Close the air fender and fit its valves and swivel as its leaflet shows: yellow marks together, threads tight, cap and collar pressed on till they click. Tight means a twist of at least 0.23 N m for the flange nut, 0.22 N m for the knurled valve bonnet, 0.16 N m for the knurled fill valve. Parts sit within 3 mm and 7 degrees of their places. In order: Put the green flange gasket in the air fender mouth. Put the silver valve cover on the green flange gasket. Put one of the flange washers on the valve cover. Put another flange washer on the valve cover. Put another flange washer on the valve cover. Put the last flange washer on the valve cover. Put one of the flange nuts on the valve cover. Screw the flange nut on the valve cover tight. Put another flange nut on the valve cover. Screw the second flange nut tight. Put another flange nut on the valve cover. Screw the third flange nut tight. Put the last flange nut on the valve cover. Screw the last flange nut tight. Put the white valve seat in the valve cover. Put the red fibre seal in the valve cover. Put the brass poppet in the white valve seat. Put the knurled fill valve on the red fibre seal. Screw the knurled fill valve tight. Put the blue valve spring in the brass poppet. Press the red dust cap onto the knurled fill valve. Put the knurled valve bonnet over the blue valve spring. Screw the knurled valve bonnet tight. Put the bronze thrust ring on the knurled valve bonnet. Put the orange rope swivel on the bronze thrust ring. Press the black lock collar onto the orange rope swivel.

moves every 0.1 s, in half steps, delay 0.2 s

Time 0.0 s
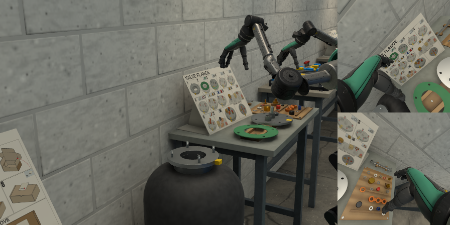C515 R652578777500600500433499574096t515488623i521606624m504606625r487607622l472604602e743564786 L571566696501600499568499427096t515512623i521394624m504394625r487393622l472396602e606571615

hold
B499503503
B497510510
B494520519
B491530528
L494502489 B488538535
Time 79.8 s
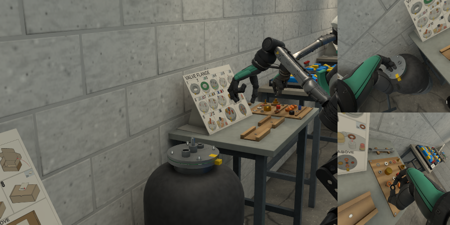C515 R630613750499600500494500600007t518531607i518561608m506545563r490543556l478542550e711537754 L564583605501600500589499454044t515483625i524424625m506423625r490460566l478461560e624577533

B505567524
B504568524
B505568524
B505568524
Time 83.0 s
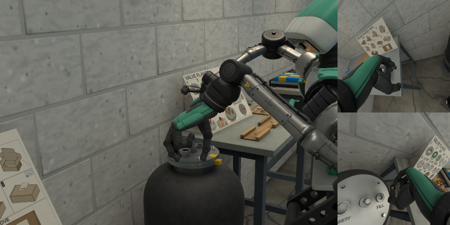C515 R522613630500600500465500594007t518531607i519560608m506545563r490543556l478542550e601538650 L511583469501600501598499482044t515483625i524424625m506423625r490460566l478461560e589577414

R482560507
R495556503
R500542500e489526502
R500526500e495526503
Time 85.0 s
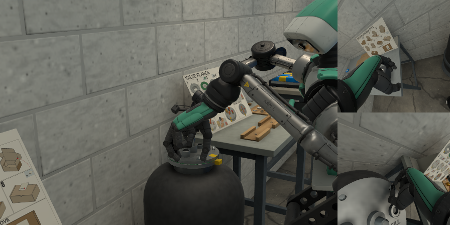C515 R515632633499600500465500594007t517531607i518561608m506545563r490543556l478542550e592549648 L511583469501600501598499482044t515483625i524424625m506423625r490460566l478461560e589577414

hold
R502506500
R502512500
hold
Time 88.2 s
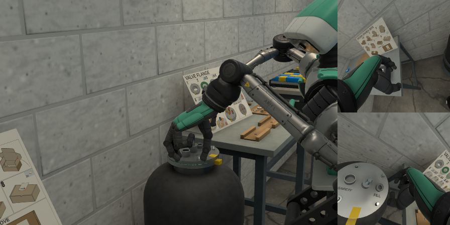C515 R531613625500600500433500574015t517525607i517568608m506543574r490540566l479539560e614542657 L511583469501600501598499482044t515483625i524424625m506423625r490460566l478461560e589577414

B500498499
B499493498
B499488496
B498482494
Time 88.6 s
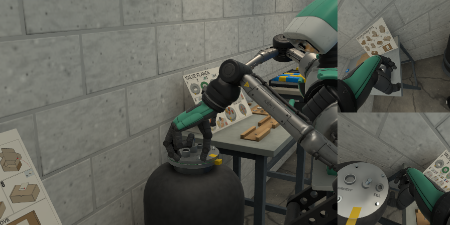C515 R531613625500600500433500574015t517525607i517568608m506543574r490540566l479539560e614542657 L511583469501600501598499482044t515483625i524424625m506423625r490460566l478461560e589577414

B498477491
B497472490
B497468488
B496464487
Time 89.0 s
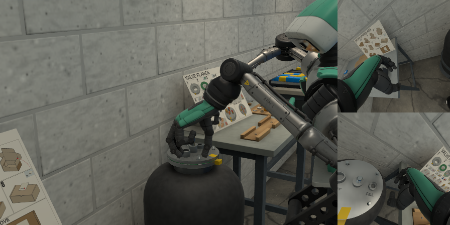C515 R536613633500600500434500575015t517525607i517568608m506543574r490540566l479539560e619542663 L513583477502600501598499481044t515483625i524424625m506423625r490460566l478461560e590577421

B496459485
B495455484
B494451482
B494448481
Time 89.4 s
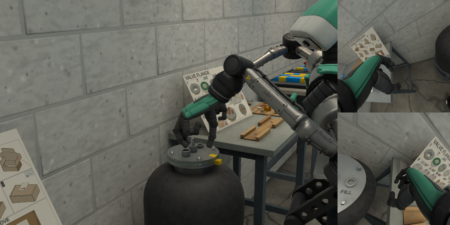C515 R546613649500600500437500578015t517525607i517568608m506543574r490540566l479539560e631542677 L517583494502600501597499477044t515483625i524424625m506423625r490460566l478461560e592577436

B494445480
B494442479
B493440478
B493438478
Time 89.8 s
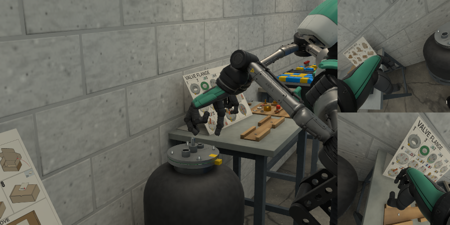C515 R562613673500600500441500581015t517525607i517568608m506543574r490540566l479539560e648542695 L526583519501600501596499472044t515483625i524424625m506423625r490460566l478461560e597577457

B492437477
B492435476
B492435476
B493434477
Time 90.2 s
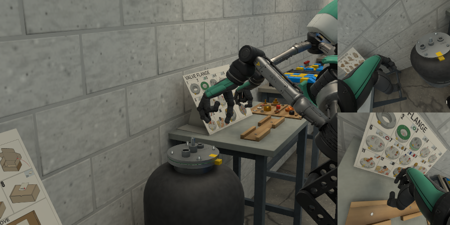C515 R583613700500600500447500585015t517525607i517568608m506543574r490540566l479539560e670542716 L537583549502600500594499466044t515483625i524424625m506423625r490460566l478461560e603577481

B493435477
B493436477
B492437477
R500498498 B493438477
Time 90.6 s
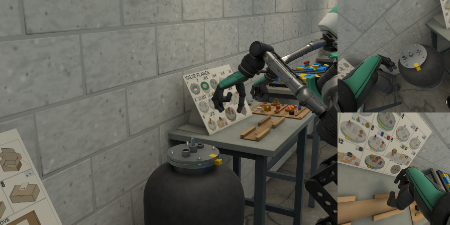C515 R607613726500600500452500588015t517525607i517568608m506543574r490540566l479539560e695542737 L551583579502600500591499459044t515483625i524424625m506423625r490460566l478461560e613577507

B493440478
B494443479
B494445480
B494448481
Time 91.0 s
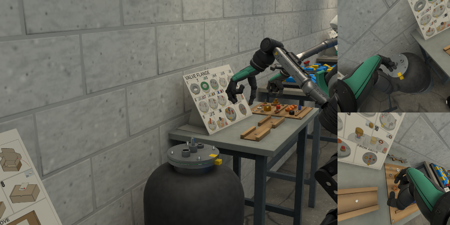C515 R632613750500600500458500591015t517525607i517568608m506543574r490540566l479539560e721542755 L566583607501600500588499453044t515483625i524424625m506423625r490460566l478461560e623577531

B494452483
B495456484
B496459485
B496463487
